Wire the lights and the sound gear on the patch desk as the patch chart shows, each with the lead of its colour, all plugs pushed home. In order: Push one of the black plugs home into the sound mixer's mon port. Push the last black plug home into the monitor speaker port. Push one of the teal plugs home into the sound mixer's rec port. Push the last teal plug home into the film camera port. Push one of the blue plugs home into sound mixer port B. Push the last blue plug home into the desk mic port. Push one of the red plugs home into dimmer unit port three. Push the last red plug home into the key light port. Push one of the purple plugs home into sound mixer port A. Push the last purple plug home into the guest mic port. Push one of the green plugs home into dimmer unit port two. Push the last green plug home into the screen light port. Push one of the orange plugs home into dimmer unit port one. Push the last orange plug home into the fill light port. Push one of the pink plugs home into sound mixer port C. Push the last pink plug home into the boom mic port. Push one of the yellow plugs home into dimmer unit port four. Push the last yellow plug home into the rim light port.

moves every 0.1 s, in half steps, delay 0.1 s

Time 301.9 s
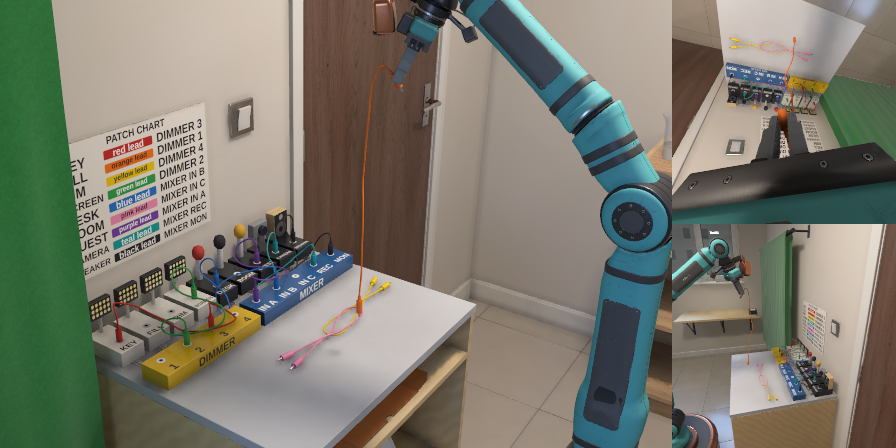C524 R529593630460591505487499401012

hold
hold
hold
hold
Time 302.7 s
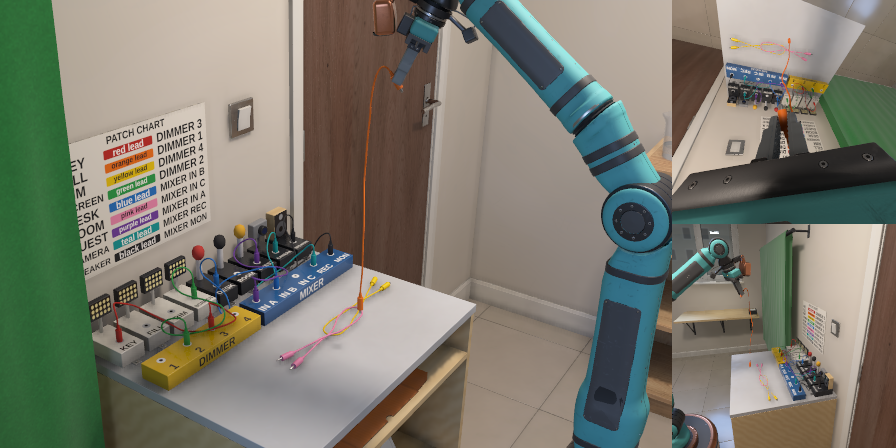C524 R529593630460591505487499401012

hold
hold
hold
hold
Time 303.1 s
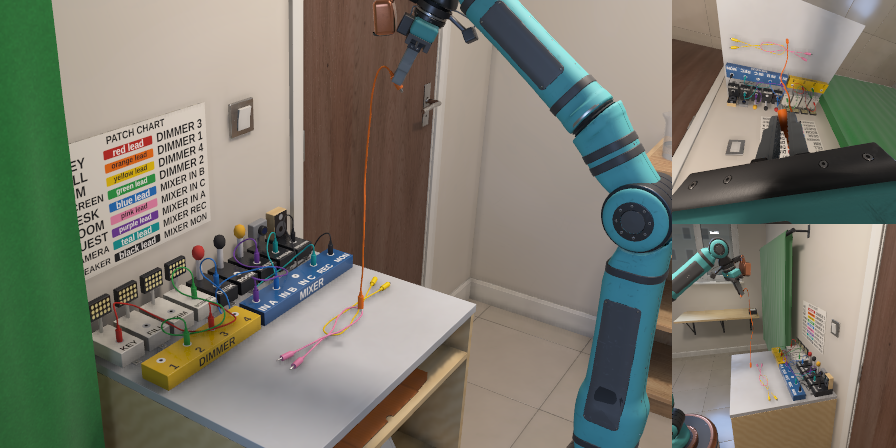C524 R529593630460591505487499401012

hold
hold
hold
hold
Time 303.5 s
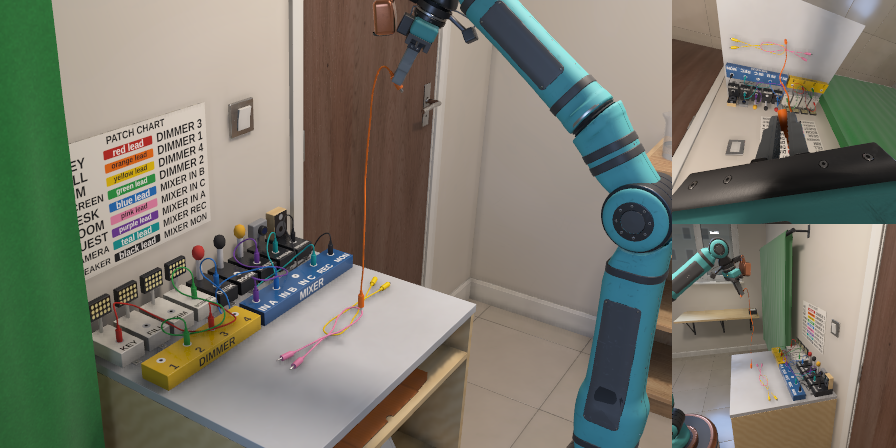C524 R529593630460591505487499401012

hold
hold
hold
hold
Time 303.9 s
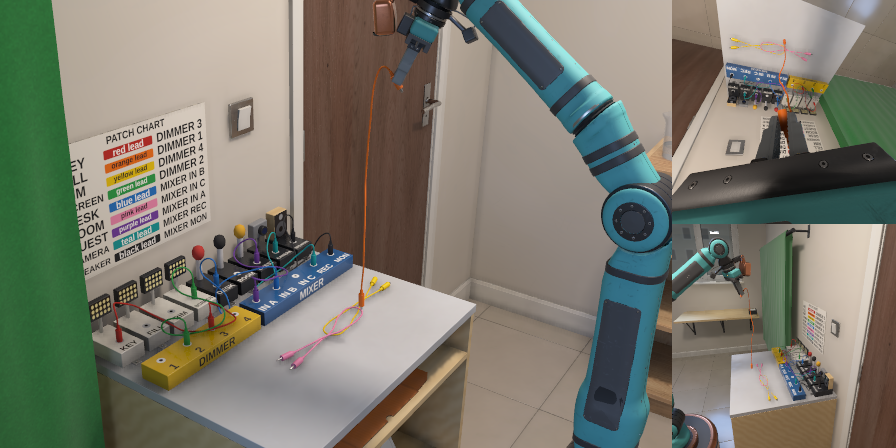C524 R529593630460591505487499401012

hold
hold
hold
hold
